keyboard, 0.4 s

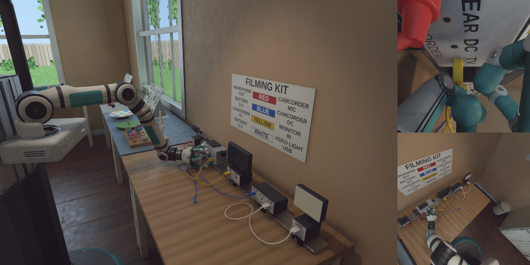R 45 586 1195, 97 4 -22, -16 -56 -81, 30, tips 0 24 110, 26 -8 108, 10 18 142, 16 -19 80, -23 -7 144. Base. Camera 649, -1 34 94, 100 2 0

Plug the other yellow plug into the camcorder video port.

> a20 r16 w6 little 8 10 -6
